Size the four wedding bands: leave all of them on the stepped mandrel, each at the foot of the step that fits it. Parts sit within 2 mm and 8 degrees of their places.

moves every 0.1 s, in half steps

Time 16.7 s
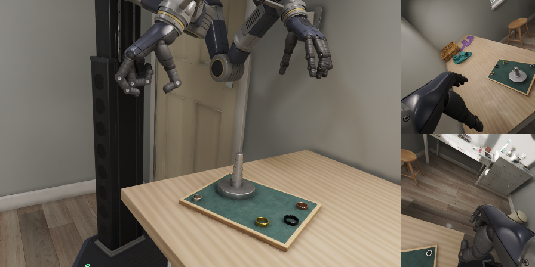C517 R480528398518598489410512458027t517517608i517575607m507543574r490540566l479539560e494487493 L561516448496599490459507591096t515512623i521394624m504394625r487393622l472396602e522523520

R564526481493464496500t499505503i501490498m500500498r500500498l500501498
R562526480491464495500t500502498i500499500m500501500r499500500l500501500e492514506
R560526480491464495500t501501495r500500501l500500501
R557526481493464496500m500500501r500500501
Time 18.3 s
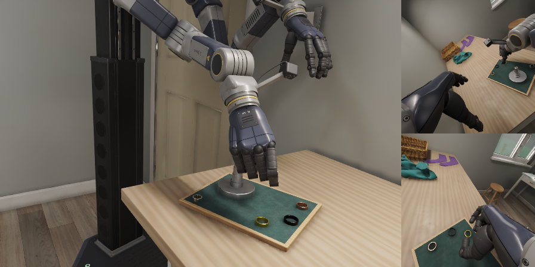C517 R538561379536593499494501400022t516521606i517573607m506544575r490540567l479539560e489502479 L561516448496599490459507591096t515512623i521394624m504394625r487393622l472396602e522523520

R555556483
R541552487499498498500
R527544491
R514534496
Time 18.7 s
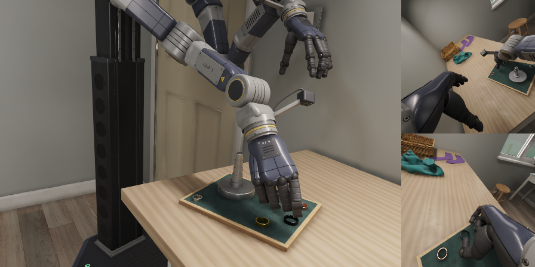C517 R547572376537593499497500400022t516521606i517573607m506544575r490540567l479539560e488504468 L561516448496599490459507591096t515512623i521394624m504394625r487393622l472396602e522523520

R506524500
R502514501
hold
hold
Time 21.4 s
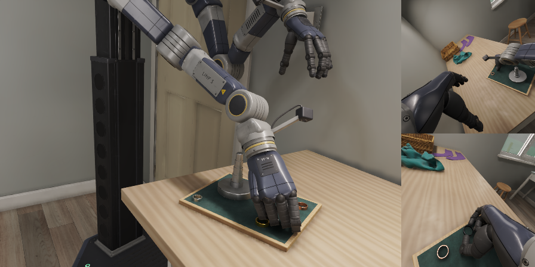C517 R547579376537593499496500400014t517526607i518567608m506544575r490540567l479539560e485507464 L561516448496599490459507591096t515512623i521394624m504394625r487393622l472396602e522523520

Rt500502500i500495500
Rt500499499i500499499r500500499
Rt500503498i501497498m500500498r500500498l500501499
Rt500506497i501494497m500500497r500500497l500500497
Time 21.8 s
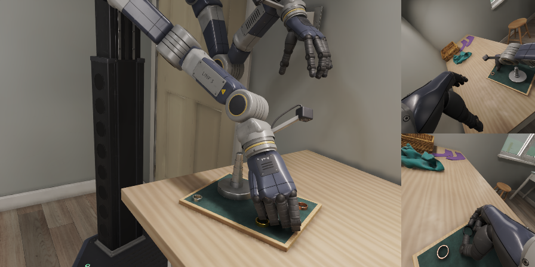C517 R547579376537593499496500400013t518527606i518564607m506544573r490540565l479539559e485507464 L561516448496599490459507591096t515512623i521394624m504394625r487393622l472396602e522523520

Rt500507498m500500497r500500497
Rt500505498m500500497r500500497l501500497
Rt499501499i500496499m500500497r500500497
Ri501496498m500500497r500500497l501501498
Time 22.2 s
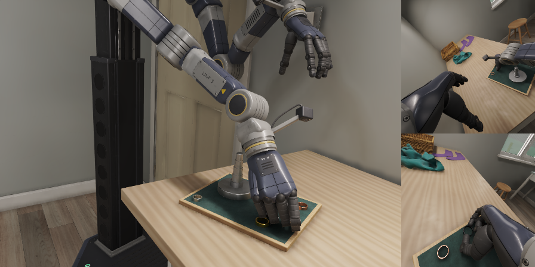C517 R547579376537593499496500400012t518527607i518565608m506544569r490540561l479539555e485507465 L561516448496599490459507591096t515512623i521394624m504394625r487393622l472396602e522523520

Rm500500497r500500497l500500498
R498496501m500500497l500500498
R497490503m500500497r500501498l500501498
R494478507
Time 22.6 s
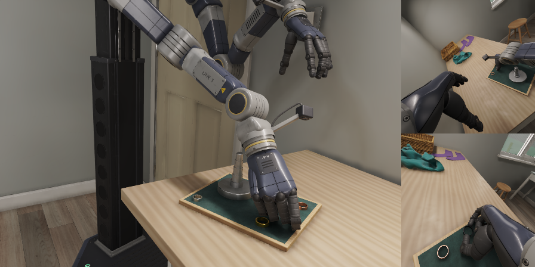C517 R547578376537593499496500400012t517527606i518564608m506544566r490540559l479540553e486507465 L561516448496599490459507591096t515512623i521394624m504394625r487393622l472396602e522523520

R488466511t500502499m500501498r500501498
R482456520
R474448532r499501499l500501499
R463442543t500502498m500500499
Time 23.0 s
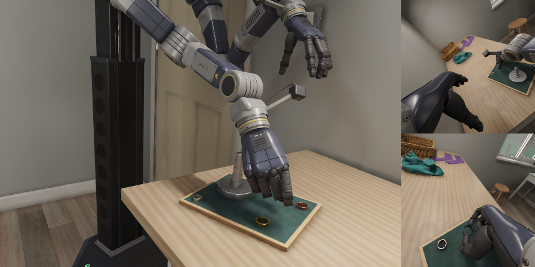C517 R544569381537593499496500400013t518527607i518564608m506545564r490541557l479541552e486506475 L561516448496599490459507591096t515512623i521394624m504394625r487393622l472396602e522523520

R453440553t500503498i501495498r500501499e491500576
R447444560t500504498i501494498r500501499e484502577
R447450562t500505497i501493497r500501499
R450462556t500506497i501492496
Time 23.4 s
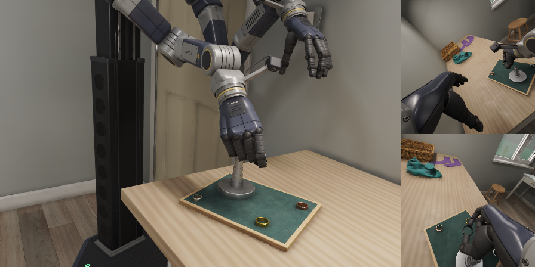C517 R532556395538593498496500400012t518528607i518565608m506545563r490543556l478542551e482507492 L561516448496599490459507591096t515512623i521394624m504394625r487393622l472396602e522523520

R456472550t499507497i501491496m500500499
R461482543
R469492535
R478502525
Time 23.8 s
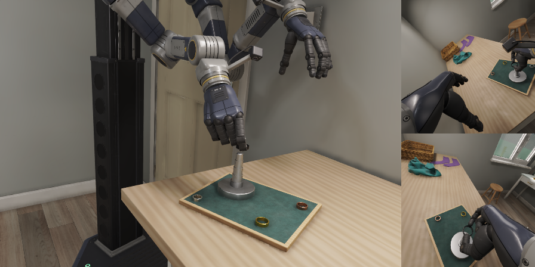C517 R525553403537593499496500400012t518528607i517565608m506545563r490543556l478542551e475510502 L561516448496599490459507591096t515512623i521394624m504394625r487393622l472396602e522523520

R488508513t500505497i502492497l500500499
R494508505t500502498i501495498r500501499
Rt499501498i500496498
R498500501i500496498m500500501l500500501
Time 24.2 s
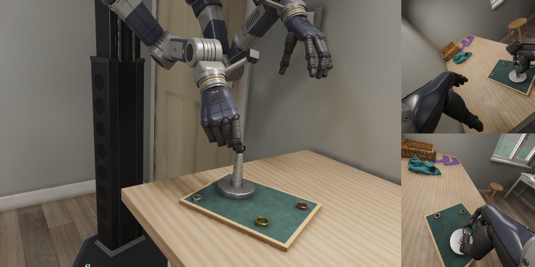C517 R524555404537593499496500400012t518528607i518565608m506545563r490543556l478542550e473511503 L561516448496599490459507591096t515512623i521394624m504394625r487393622l472396602e522523519

Rr500500501
hold
hold
hold
R498498501
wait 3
R500502500t500504498i501494497
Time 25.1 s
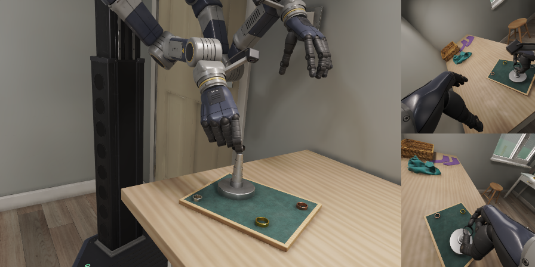C517 R524554404537593499496500400012t517527606i517565608m506545563r490543557l478542552e473511503 L561516448496599490459507591096t515512623i521394624m504394625r487393622l472396602e522523520

R504508501i501493497
R502518501t501507498i502491497r500500499
R498528499t500507497i502491496m500500499l501500499
R498538499e497506495
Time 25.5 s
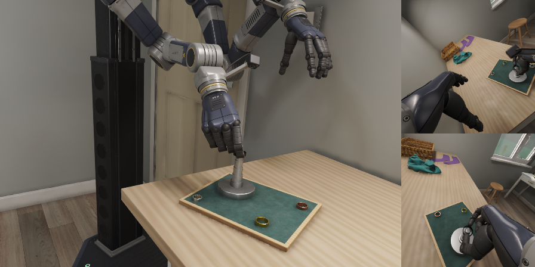C517 R524557404537593499497500400012t518527607i518564608m506545563r490543556l478542552e473512503 L561516448496599490459507591096t515512623i521394624m504394625r487393622l472396602e522523520

R499540502
R498536501
R498528501
R498520499
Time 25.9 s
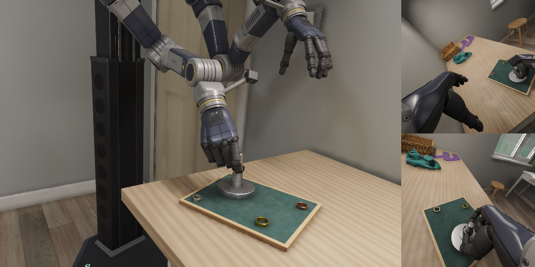C517 R524566404537593499497500400012t518528607i518564608m506545563r490543556l478542551e471513502 L561516448496599490459507591096t515512623i521394624m504394625r487393622l472396602e522523519

R499516502
R498516501
R498520501
R499518502
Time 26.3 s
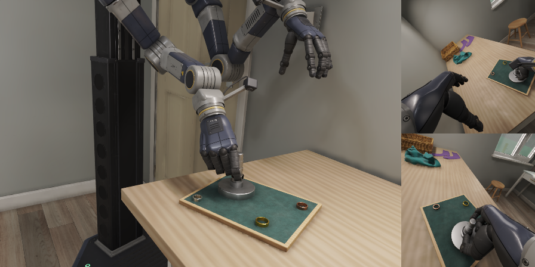C517 R524571404537593499496500400012t517528607i518564608m506545563r490543556l478542551e470515501 L561516448496599490459507591096t515512623i521394624m504394625r487393622l472396602e522523519

R499510502
R499504502
hold
Rt500508496i501489495
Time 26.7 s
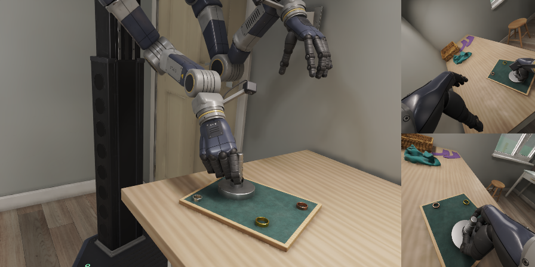C517 R524572404537593499496500400012t517528607i518564608m506545563r490543556l478542551e470515501 L561516448496599490459507591096t515512623i521394624m504394625r487393622l472396602e522523519

Rt501510495i502488494
Rt501508497i502490496
Rt500503499i501496499
Rt500499500i500501500
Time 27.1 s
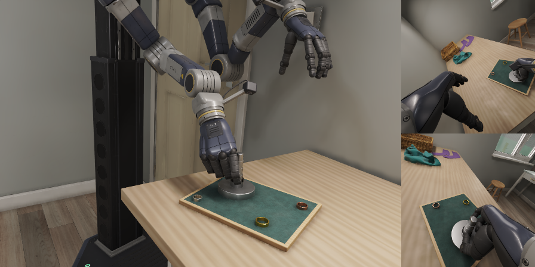C517 R524572404537593499496500400012t518528607i518564608m506545563r490543556l478542551e470515501 L561516448496599490459507591096t515512623i521394624m504394625r487393622l472396602e522523519

Rt499497500i499502500
Rt499496500i499504500
Rt499495500i499505500
Ri500506500m500499505r500498503l500500503
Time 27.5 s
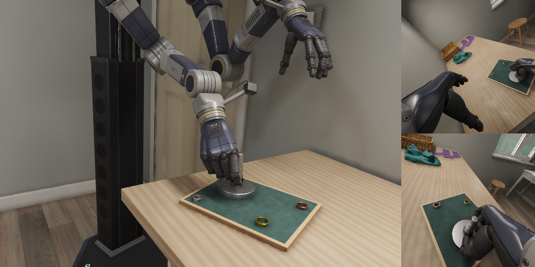C517 R525572404537593499497500400018t517524607i517568608m506545563r490543556l478542551e470515501 L561516448496599490459507591096t515512623i521394624m504394625r487393622l472396602e523523519

Ri500504500m500498507r500497504l500499503
Rm500499509r500499505l501498506
Ri499500499m500500506r500499503l500499503
Rm500501504
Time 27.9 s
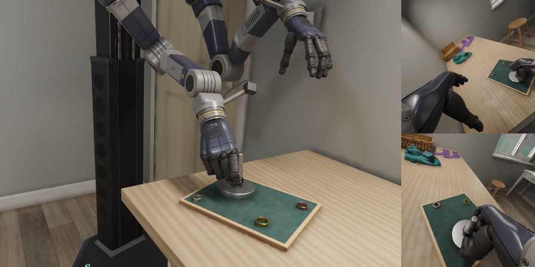C517 R524572404537593499497500400021t517522607i517572608m506543571r490541561l479540555e470515501 L561516448496599490459507591096t515512623i521394624m504394625r487393622l472396602e523523519

R490498499r500500502l500500502
R479496500r500500502
R464494496m500500501r500500502
R453490489r500500502l500500502
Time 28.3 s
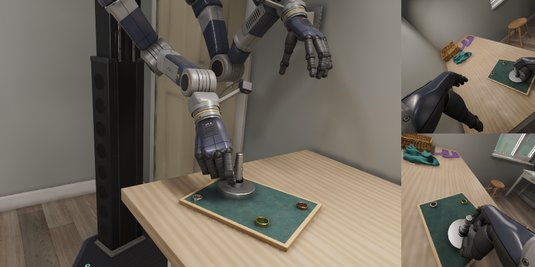C517 R522572404537593499497500400021t517522607i517572607m506544574r490540563l478540558e468517501 L561516448496599490459507591096t515512623i521394624m504394625r487393622l472396602e522523520

R460490474501502498500r500500502
R475492457499504498500r500500502
R502498442499506496500l501499501
R526504431500508494500
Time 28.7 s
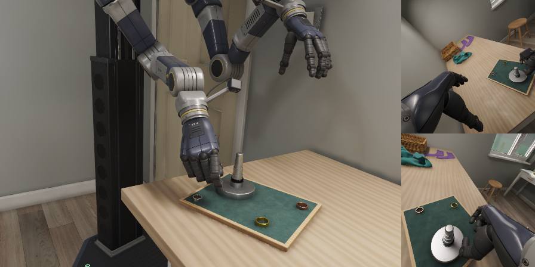C517 R516570395539592498494500400021t516522607i517572607m506544574r490540566l478539560e468519496 L561516448496599490459507591096t515512623i521394624m504394625r487393622l472396602e523523519

R543508429498508491500
R550510433498508491500
R550510444498508493500e551466440
R544508454498506493500e543466446
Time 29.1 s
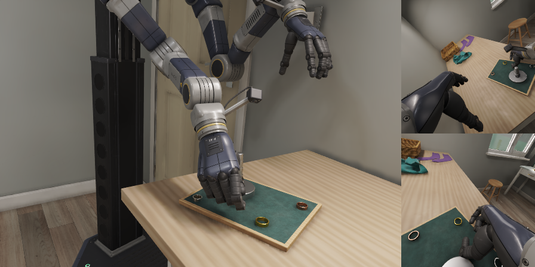C517 R525572382543590496489500401021t516522607i517572607m506544574r490540566l479539560e479514482 L561516448496599490459507591096t515512623i521394624m504394625r487393622l472396602e522523520

R537508467e530476454
R528508477499502498500
R517508486
R510506493
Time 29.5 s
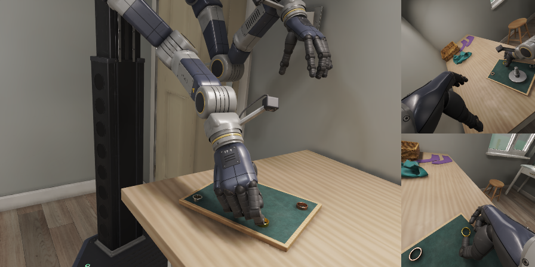C517 R532575374545589494486500401021t516522607i517572607m506544574r490540566l479539560e483510474 L561516448496599490459507591096t515512623i521394624m504394625r487393622l472396602e522523520

hold
hold
hold
hold
R498504501
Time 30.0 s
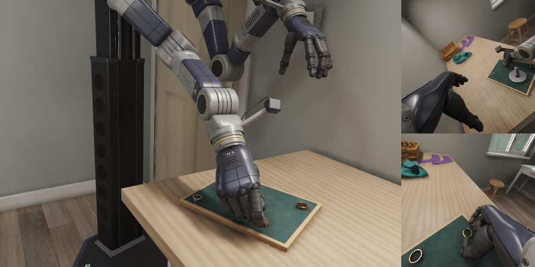C517 R533575374545589494486500401021t516522607i517572607m506544574r490540566l479539560e484510473 L561516448496599490459507591096t515512623i521394624m504394625r487393622l472396602e522523520

R498508501
R498510501
R498512501
R498510501
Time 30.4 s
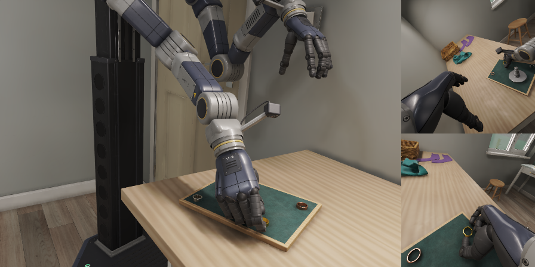C517 R533578374545589494486500401021t516522607i517572607m506544574r490540566l479539560e483510472 L561516448496599490459507591096t515512623i521394624m504394625r487393622l472396602e522523520

R498504501
hold
hold
Rt501505499i501495500
hold
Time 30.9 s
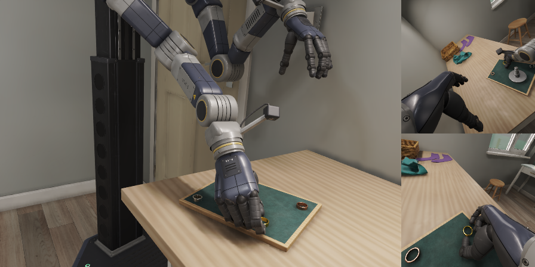C517 R533579374545589494486500401020t517523607i517571607m506544574r490540566l479539560e483510472 L561516448496599490459507591096t515512623i521394624m504394625r487393622l472396602e522523520

hold
Rt500502500i500495500
hold
Rt500502500i500495500
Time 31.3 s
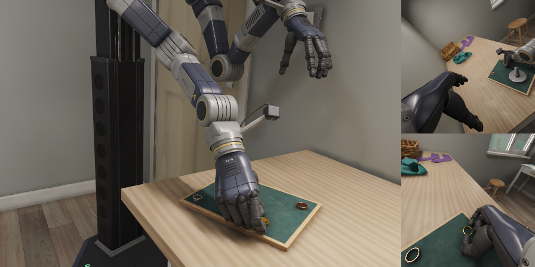C517 R533579374545589494486500401012t517527606i518564607m506544574r490540566l479539560e483510472 L561516448496599490459507591096t515512623i521394624m504394625r487393622l472396602e522523520

Rt500503500i500495500
R498500501t500499500i500499500
Rt500502498i500497498m500500499r500500499l500500499
Rt500503498m500500497r500500497l500500498
Rt500505499i500496499l500500497
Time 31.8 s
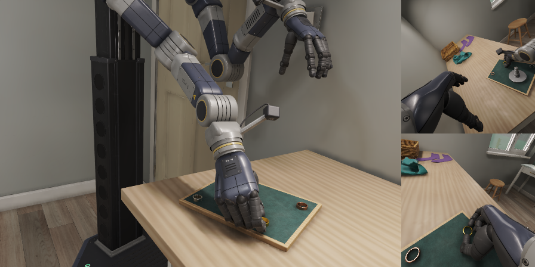C517 R533579374545589494486500401011t517528606i518563607m506544573r490540565l479539559e483510472 L561516448496599490459507591096t515512623i521394624m504394625r487393622l472396602e522523520

Ri501495499m500500497r500500497
Ri501494498m500500497r500500497l500501498
Rt500505498i501493497m500500497l501501498
hold
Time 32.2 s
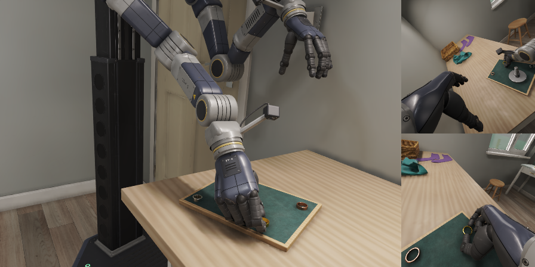C517 R533579374545589494486500401010t517529607i518563608m507544569r490540561l479540556e483510472 L561516448496599490459507591096t515512623i521394624m504394625r487393622l472396602e522523520

R499498502t500506497i501492496m500500497r500501498l500501498
R499492502
R497480503t501507496i502491495m500500497r499501498l500500498
R496466507i502491496m500501498r499501498l500501498
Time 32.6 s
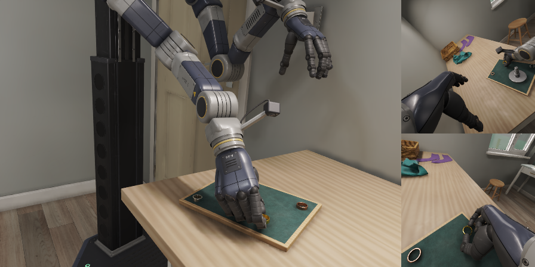C517 R533576374545589494486500401010t518529607i518563608m507544565r490541559l479540554e483510473 L561516448496599490459507591096t515512623i521394624m504394625r487393622l472396602e522523520

R494454515t500504497i501494497m500501498r500501498
R491446524t499503498i501495498r500501498l500501498
R486440540
R482438555i501494497e495492561
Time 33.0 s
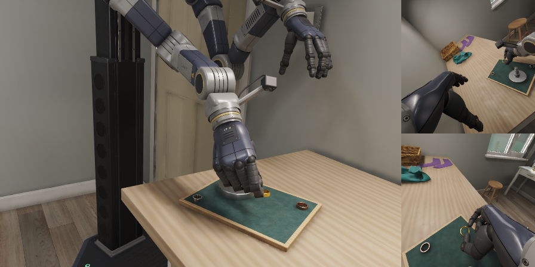C517 R531564381545589493486500401006t517531605i519559607m507545564r490542557l478542551e483510482 L561516448496599490459507591096t515512623i521394624m504394625r487393622l472396602e522523520

R479444565t501505498i501494498m500500499r500501499
R478454569t501505499i501495499
R477466564t500503502i500498503m500499511r500498510l501497508
R485482539t500502502i500498503
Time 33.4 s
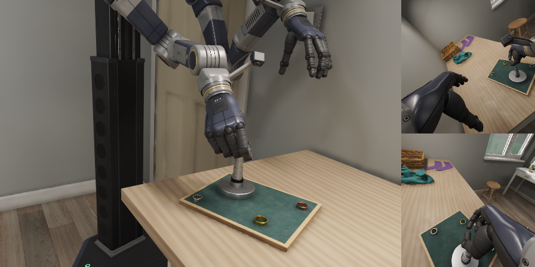C517 R527555395546589493486500401000t518535606i519555607m507543569r490541561l479539556e479509496 L561516448496599490459507591096t515512623i521394624m504394625r487393622l472396602e522522520

Rt500502502i500497502
Rt500504500i500496500
R498500499t499500500i499502500
R499496498t499491501i498514500
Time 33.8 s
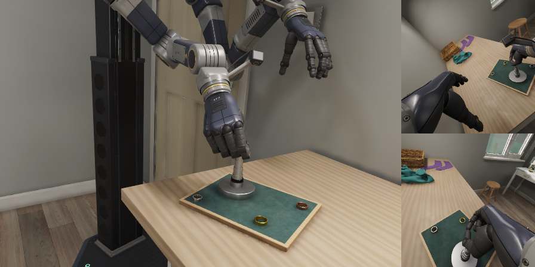C517 R527555395545589494486500401000t517537607i519554608m507544575r490540566l479539559e478509498 L561516448496599490459507591096t515512623i521394624m504394625r487393622l472396602e522522520

R500496492t499485501i498519500
R507504477i498515499
R512518460t500492500
R515536446t500497499
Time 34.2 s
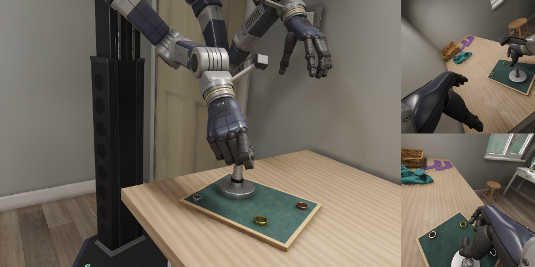C517 R529558388545589494486500401020t517523607i517571607m507544575r490540566l479539559e480509493 L561516448496599490459507591096t515512623i521394624m504394625r487393622l472396602e522522520

R515550440
R514554444
R511554453
R507548469
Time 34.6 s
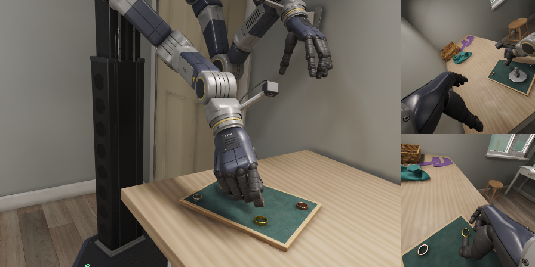C517 R532570376545589494486500401021t517522607i517572607m507544575r490541566l479539559e483510479 L561516448496599490459507591096t515512623i521394624m504394625r487393622l472396602e522522520

R504542480
R503530490
R501518496
R500508500
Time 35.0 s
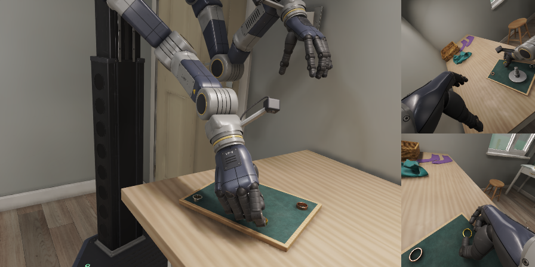C517 R533576374545589494486500401021t517522607i517572607m507544575r490541566l479539559e483511474 L561516448496599490459507591096t515512623i521394624m504394625r487393622l472396602e522522520

hold
hold
R497502503
R497506503
R499510504
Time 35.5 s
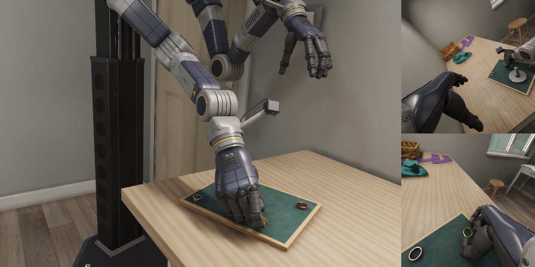C517 R533577375545589494486500401021t517522607i517572607m507544575r490541566l479539559e482511474 L561516448496599490459507591096t515512623i521394624m504394625r487393622l472396602e522522520

R499510502
R498508501
R498504501
R498502501
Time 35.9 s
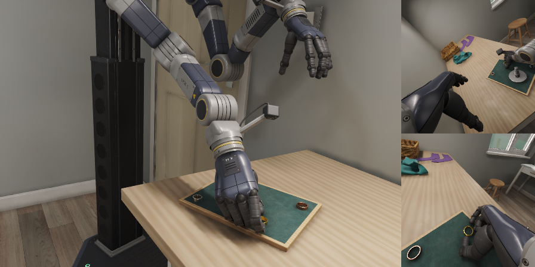C517 R533579375545589494486500401021t517522607i517572607m507544575r490541566l479539559e482511473 L561516448496599490459507591096t515512623i521394624m504394625r487393622l472396602e522522520

hold
hold
hold
Rt500505500i500495500
hold
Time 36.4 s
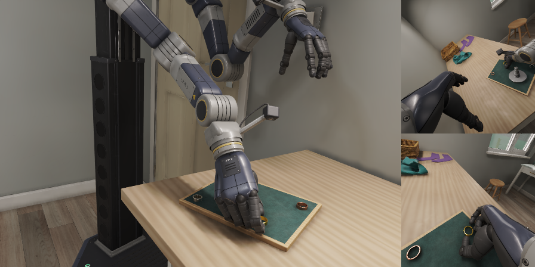C517 R533579375545589494486500401017t517524607i517569607m507544575r490541566l479539559e482511473 L561516448496599490459507591096t515512623i521394624m504394625r487393622l472396602e522522520

Ri500495500
Ri500495500
Rt500501500i500495500
Rt501502500i501495500
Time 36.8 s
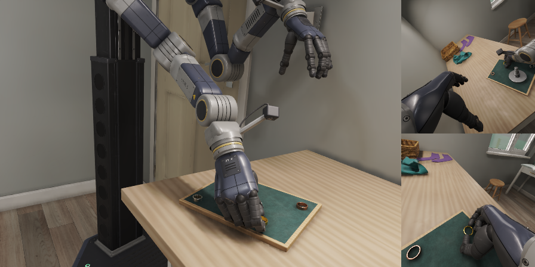C517 R533579375545589494486500401012t517527607i518564608m507544575r490541566l479539559e482511473 L561516448496599490459507591096t515512623i521394624m504394625r487393622l472396602e522522520

Rt500501500i500499500
Rt500502498i500498498m500500499r500500499
Rt500506497i501494497m500500497r500500497l500501498
Rt501508496i502492496l501500497
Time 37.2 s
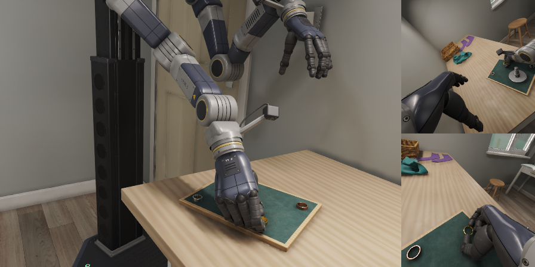C517 R533579375545589494486500401010t517528606i518563607m507544573r490541564l479539558e482511473 L561516448496599490459507591096t515512623i521394624m504394625r487393622l472396602e522522520

Rm500500497r500500497l501500497
Rt501509497i502490496m500500497r500500497l501501497
Rm500500497r500500497l501500497
Rm500500497r500500497l500500498
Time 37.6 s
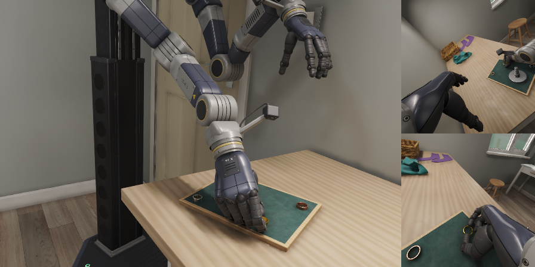C517 R533579375545589494486500401010t518529607i519563608m507544569r490540561l479539554e482511473 L561516448496599490459507591096t515512623i521394624m504394625r487393622l472396602e522522520

Rt500509496m500500497r500500497l500500498
R498496501
R498490501i501490495m500500497r500501498l500501498
R499480504e509490505
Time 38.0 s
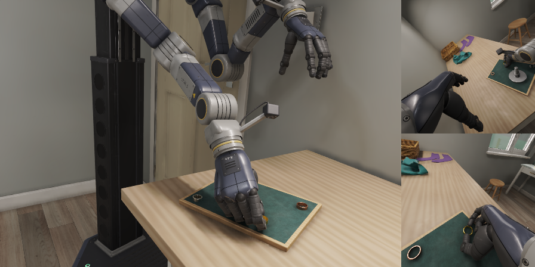C517 R533578375545589494486500401010t517529607i519563608m507544565r490541558l479540552e482511473 L561516448496599490459507591096t515512623i521394624m504394625r487393622l472396602e522522520

R498466506m500500497r499501498l500501499
R494454513
R492444521
R488438534m500501499r500502499l500501499
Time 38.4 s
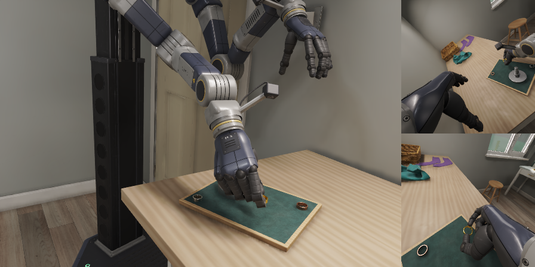C517 R532567378545589493486500401010t517529607i518563608m507544563r490542557l478541551e483510479 L561516448496599490459507591096t515512623i521394624m504394625r487393622l472396602e522522520

R485436552
R480440563
R478452569e485494566
R479468567
